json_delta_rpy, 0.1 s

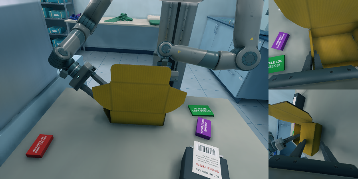R 454 -225 78, -10 76 -64, 17 -62 -76, 65. L 381 19 40, 45 12 -88, 27 -96 0, 9. Base. Camera 954 46 488, -80 -23 -55, -30 95 4

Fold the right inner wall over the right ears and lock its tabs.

{"right": {"position": {"x": -2.0, "y": 6.6, "z": -4.1}, "rotation": {"roll": -1.7, "pitch": -1.4, "yaw": -0.7}, "grip": 0.52}, "left": {"grip": 0.06}}
